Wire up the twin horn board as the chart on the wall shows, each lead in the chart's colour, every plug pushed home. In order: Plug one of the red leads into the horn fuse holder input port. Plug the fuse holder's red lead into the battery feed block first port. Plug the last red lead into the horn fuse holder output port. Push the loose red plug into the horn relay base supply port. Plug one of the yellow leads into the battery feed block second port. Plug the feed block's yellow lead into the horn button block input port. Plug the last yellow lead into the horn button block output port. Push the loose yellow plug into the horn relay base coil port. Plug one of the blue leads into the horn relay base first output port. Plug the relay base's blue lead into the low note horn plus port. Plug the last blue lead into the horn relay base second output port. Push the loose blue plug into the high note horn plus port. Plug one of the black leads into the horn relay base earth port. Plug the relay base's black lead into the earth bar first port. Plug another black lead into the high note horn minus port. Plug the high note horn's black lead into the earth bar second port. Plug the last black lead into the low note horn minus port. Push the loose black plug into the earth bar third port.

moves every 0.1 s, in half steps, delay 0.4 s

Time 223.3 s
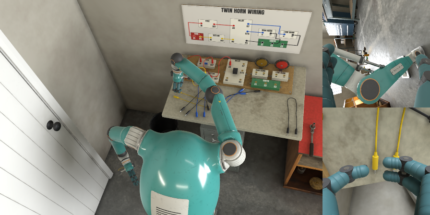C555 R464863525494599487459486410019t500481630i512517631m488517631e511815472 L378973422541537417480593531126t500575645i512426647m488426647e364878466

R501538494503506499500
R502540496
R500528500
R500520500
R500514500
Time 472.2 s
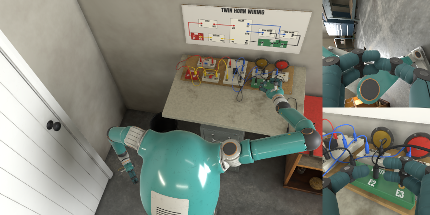C555 R594849513489524596599496512019t500481630i512517630m488518630e605802389 L378973422541537417480593531000t500506629i512497630m488497630e364878465

R506494481482502501500
R508494473478502501500
R504492456465496504500
R507490435456492505500e496510465
R509494421451490502500e496514470
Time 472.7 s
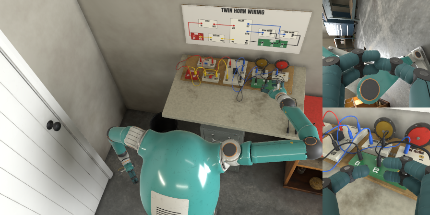C555 R594847506487540591599500514019t500481630i512517630m488518630e604802381 L378973422541537417480593531000t500506629i512497630m488497630e364878465

R512500409450490500500
R516506400450492495500
R520514395451498492500
R521520391453508488500
R522526396456518485500
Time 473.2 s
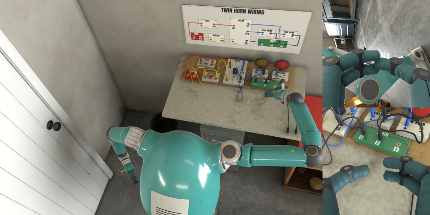C555 R596846488481571568598509519019t500481630i512517630m488518630e603805373 L378973421541537417480593531000t500506629i512497630m488497630e363878465

R521530407457528483500e494508478
R519530423459536484500
R516528439463542486500
R514530449464544488500
R511526459465546489500
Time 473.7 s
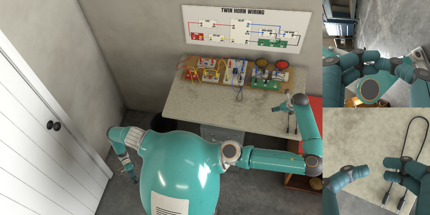C555 R602852460495593535600504505019t500481630i512517630m488518630e600806365 L378973422541537417480593531000t500506629i512497630m488497630e363878465

R509526469469542491500
R507526479476534494500
R506522487484522497500
R502512495494512499500
R501504498498504499500
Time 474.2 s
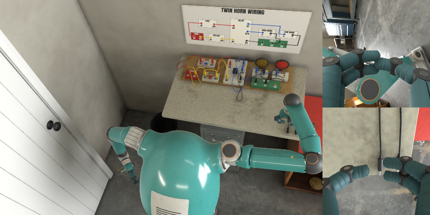C555 R605860446512599502594490467019t500481630i512517630m488518630e601803370 L378973422541537417480593531000t500506629i512497630m488497630e363878465

hold
hold
hold
hold
hold
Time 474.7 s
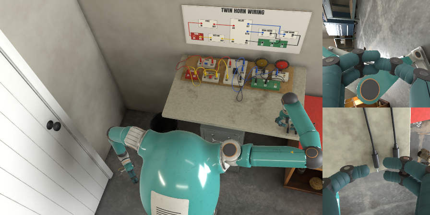C555 R606863444513599494589485458019t500481630i512517630m488518630e602802373 L378973422541537417480593531000t500506629i512497630m488497630e363878465

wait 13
R500504500500498500500
R503520503500486500500
R506536507499474502500
R506536507501480503500
R503528503
R500520500
R498514499
hold
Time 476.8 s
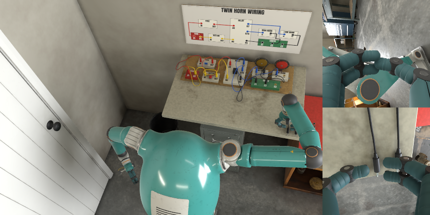C555 R607868445513599495594486469019t500481630i512517630m488518630e602803374 L378973422541537417480593531000t500506629i512497630m488497630e363878465

hold
hold
Rt500503500i500496500m500496500
Rt500504500i500495500m500495500
Ri500495500
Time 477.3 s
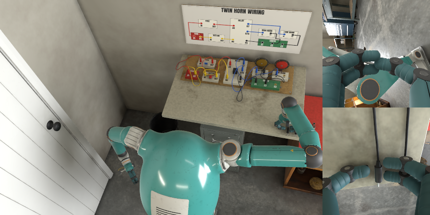C555 R607871446513599496594487469018t500482629i512517630m488518630e602803374 L378973422541537417480593531000t500506629i512497630m488497630e363878465

Rt500503501i500495500m500495500
R502502501t500502501i500495500m500495500
Rt500503500i500495500m500501500
Rt500498500i500495500
Rt500500499i500500499m500498499
R500502500t500502499i500498498m500495499
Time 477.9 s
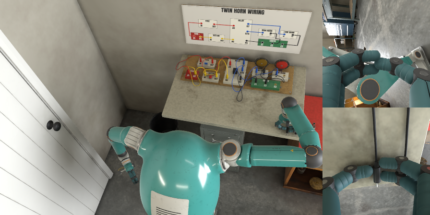C555 R607872446513599496594487469007t500487629i512511631m488512631e602803374 L378973422541537417480593531000t500506629i512497630m488497630e363878465

hold
hold
hold
hold
hold
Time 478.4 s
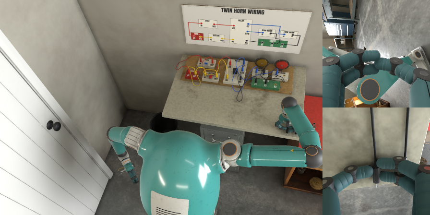C555 R607872446513599496594487469006t500487629i512509630m488511630e602803374 L378973422541537417480593531000t500506629i512497630m488497630e363878465

hold
R495502502503500508500
R488502503504500515500
R485504504506500520500
R484506506506500520500
hold
R495504502
R496496500
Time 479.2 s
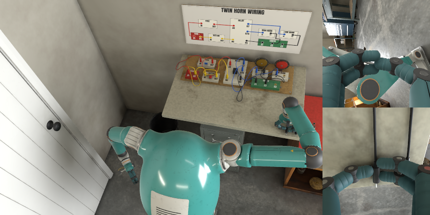C555 R605872446506600498595494469005t500487629i512509630m488511630e602803373 L378973422541537417480593531000t500506629i512497630m488497630e363878465

R496486500
R498476499
R500472500
R502480501
hold
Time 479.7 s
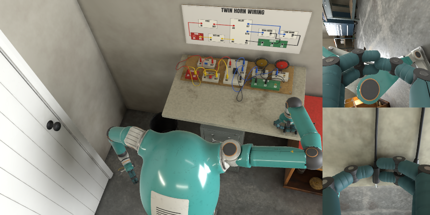C555 R603871447499600500595501469006t500487629i512509630m488511630e602803372 L378973422541537417480593531000t500506629i512497630m488497630e363878465

R500500500
hold
hold
hold
hold
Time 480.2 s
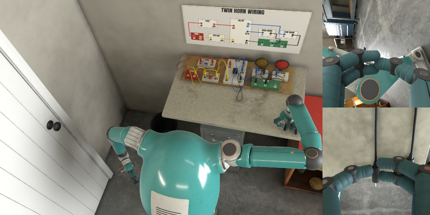C555 R603867447499600500595501469006t500487629i512509630m488511630e602803372 L378973422541537417480593531000t500506629i512497630m488497630e363878465

R500462500t500503499e501506498
R499420502e501504503
R498390504m500497499e501498507
R498378505503498499500t500503498
R496370505516496494500i500497499
R494372504527492488500t500504498m500496498
R493376501534490482500
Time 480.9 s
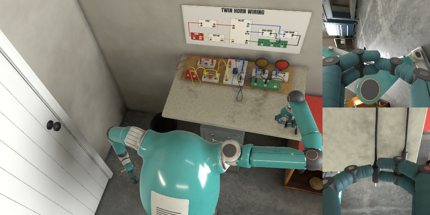C555 R603852447499600501595502469005t500487629i512509630m488510630e602803372 L378973422541537417480593531000t500506629i512497630m488497630e363878465

R492378503538486478500t500505498i500496498
R494376504541482472500
R493372506540478468500t500506497i500495498m500495498
R492378508538476464500
R492384508535476461500i500494497m500494497
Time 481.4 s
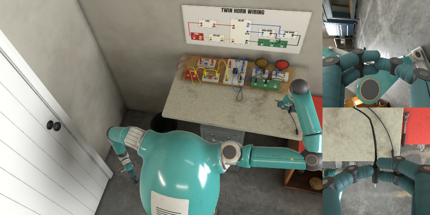C555 R602818448510596526597496477004t500488629i512509630m488510631e601802370 L378973422541537417480593531000t500506629i512497630m488497630e363877465

R492390508529476458500
R493396510526478457500
R494402513523478453500
R494408513522478451500
R494414513517480446500
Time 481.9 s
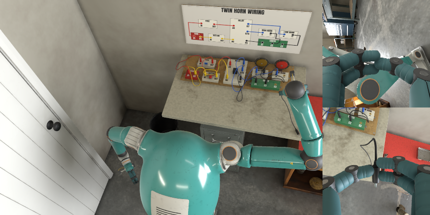C555 R600785450530574560594468492004t500488629i512508631m488510631e601800371 L378973422541537417480593531000t500506629i512497630m488497630e363878465

R494422515514482443500
R494430519512484442500
R497442523510486439500
R497462527506488437500
R500488530505490439500
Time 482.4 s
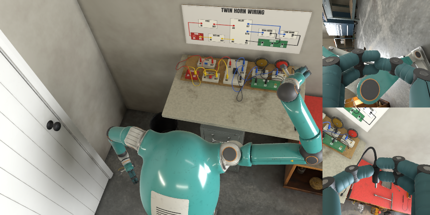C555 R599760454545544578570429500004t500488629i512508631m488510631e601796376 L378973422541537417480593531000t500506629i512497630m488497630e363878465

R501532542504492441500
R503572552502490446500
R507600558500488461500
R512608562499486478500
R516608568496484489500
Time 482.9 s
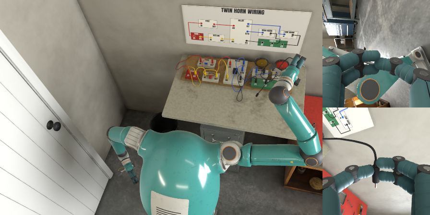C555 R599754462552511585521402499004t500488629i512508631m488510631e600799370 L378973422541537417480593531000t500506629i512497630m488497630e363878465

R521600572493482495500
R526596575489480500500
R528592576488478503500
R530592581486476507500
R533594584487474510500
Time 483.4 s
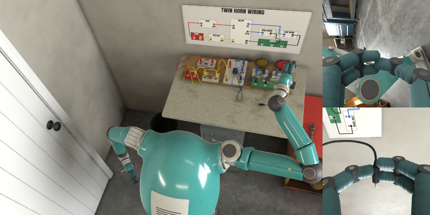C555 R602780480543502590500400502004t500488629i512508631m488510631e597803359 L378973422541537417480593531000t500506629i512497630m488497630e363877465

R533594584490474513500
R533592580492476514500
R530590576492478514500
R528586571494482515500
R519562550497488516500i500493496
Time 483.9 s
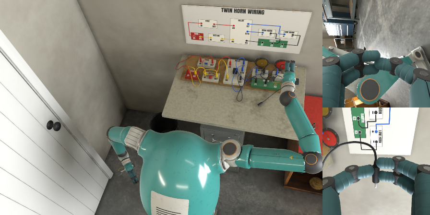C555 R610806502521515597505401514004t500488629i512508631m488510631e601801371 L378973422541537417480593531000t500506629i512497630m488497630e363877465

R511538529500494515500e502500536
R505520518500496515500e497488527
R504518517501498513500e497482527
R508524517499498513500e496486529
R511526516498498514500e496486529
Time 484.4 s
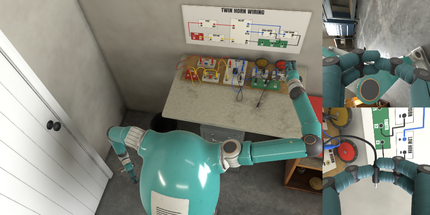C555 R616825518505520598516403519004t500488629i512508631m488510631e604802387 L378973422541537417480593531000t500506629i512497630m488497630e363877465

R509522515498498514500
R506524516500498515500
R508534521500502535500
R512540527498504558500e500510546
R511542529497506571500e500516546
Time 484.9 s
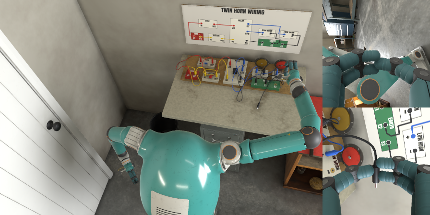C555 R618830522500520598527406520004t500488629i512508631m488510631e603798394 L378973422541537417480593531000t500506629i512497630m488497630e363877465

R511540525496508575500e500522539
R508534521496510575500
R507534518496510575500
R505532518495512572500e498518530
R504534515494514569500
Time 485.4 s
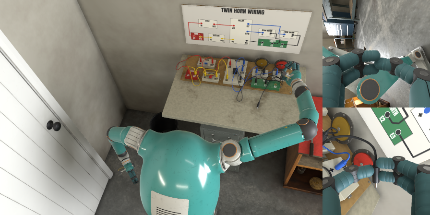C555 R620839529492520598570432520004t500488629i512508631m488510631e603801406 L378973422541537417480593531000t500506629i512497630m488497630e363878465

R504528511495512557500
R501520507497510542500
R500512504496506524500
R499504502
hold
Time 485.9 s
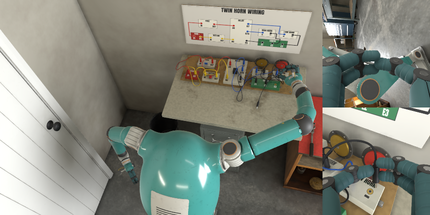C555 R621848534489519598598488513004t500488629i512508631m488510631e603805413 L378973422541537417480593531000t500506629i512497630m488497630e363877465

hold
hold
hold
hold
R500508500501500503500
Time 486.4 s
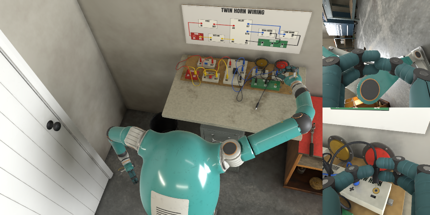C555 R621850534489520597599499511004t500488629i512508631m488510631e602805415 L378973422541537417480593531000t500506629i512497630m488497630e363878465

R501516498502500505500t500505498i500493495m500495498
R499518502t500504498m500496498
R499514506i500494496
R499512506
R499510502
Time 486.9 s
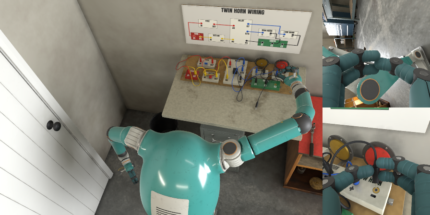C555 R621851534489519598599500511004t500488629i512508631m488510631e602806415 L378973422541537417480593531000t500506629i512497630m488497630e363878465

R500506496i500495496
R500504491
R500504491t500503499m500497499
R502504490
R502504490
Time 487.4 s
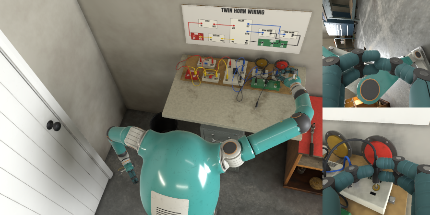C555 R621854535489518598599500511004t500488629i512508630m488510631e602808416 L378973422541537417480593531000t500506629i512497630m488497630e363878465

R500502489
R501502494
R502502496
hold
hold
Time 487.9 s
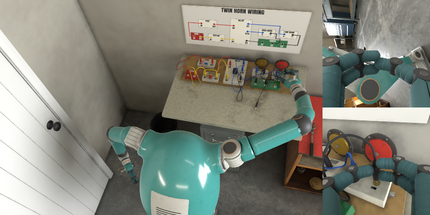C555 R621854532489518598599501511005t500487630i512508630m488510632e603808414 L378973422541537417480593531000t500506629i512497630m488497630e363878465

hold
R502508501499498502500t500505497i500495497m500495497
R502514501t500510494i500491495m500491495
R502520501499500502500t500516489i500488494m500487492
R500524500i500488493
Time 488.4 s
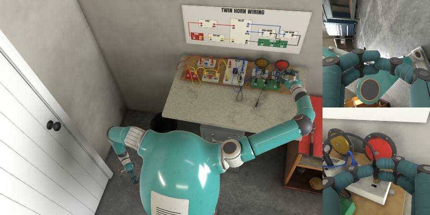C555 R621854532489518598599501511005t500487630i512508630m488510631e603808413 L378973422541537417480593531000t500506629i512497630m488497630e363878465

R500524500496500500500t500517488i500487493m500486491
R500528500
R500534500
R501538498494500499500
hold
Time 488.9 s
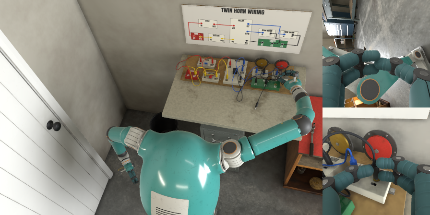C555 R621856532488518598599502512004t500487630i512508630m488510631e603809415 L378973421541537417480593531000t500506629i512497630m488497630e363878465

R501528498
R501516498497500501500
R500504500500500500500
R500502500
hold
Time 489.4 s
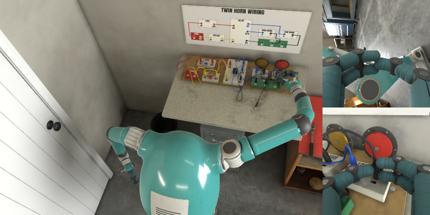C555 R621857532488519597599502512004t500488630i512508630m488510631e603809415 L378973421541537417480593531000t500506629i512497630m488497630e363878465

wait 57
R500500500t500512490i500491494m500490493
Rt500503496i500501498m500499497
Rt500495499i500508500m500506499
Rt500493500i500510501m500508500
Rt500493501i500510502
Rt500497500i500505500
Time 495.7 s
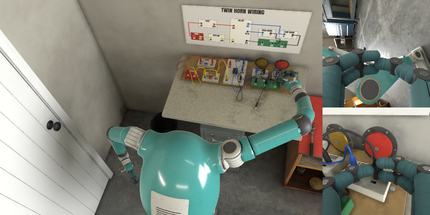C555 R621857532488519597599502512004t500488630i512508630m488510631e603809415 L378973422541537417480593531000t500506629i512497630m488497630e363878465

Ri500501500m500501500
hold
hold
hold
hold
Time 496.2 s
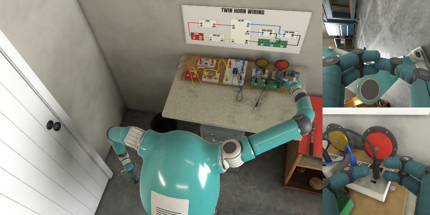C555 R621857532488519597599502512020t500481629i512518631m488518631e603809415 L378973422541537417480593531000t500506629i512497630m488497630e363878465

hold
R502492496
R502484490
R502474481
R502466475500502500500
R504464467495508502500
R504466460490516502500
R502478466488516501500
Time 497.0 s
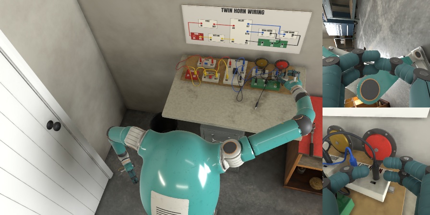C555 R622855530488519597599502512019t500481629i512518631m488518631e603807412 L378973422541537417480593531000t500506629i512497630m488497630e363878465

R497490477490512502500
R496494485492512503500
R498496486491512505500
R498498486491510505500
R495496487492510503500e503508477
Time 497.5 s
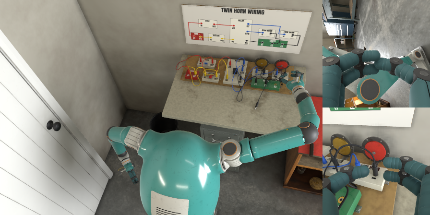C555 R623847522498526597600503501019t500481629i512518631m488518631e604802399 L378973422541537417480593531000t500506629i512497630m488497630e363878465

R493494482491512505500e505514469
R479498458484518512500e501506452
R461496439475522522500
R440502432468520528500
R422512435463510530500
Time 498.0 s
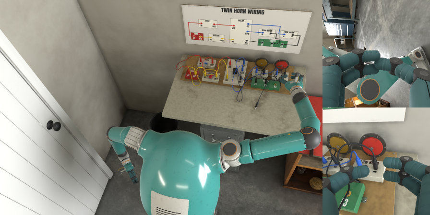C555 R622846518506533594599507491019t500481629i512518631m488518631e605804392 L378973422541537417480593531000t500506629i512497630m488497630e363878465

R416522443457506527500
R419524456456504525500
R426524470454506519500
R432524477453508517500
R438522482452510514500
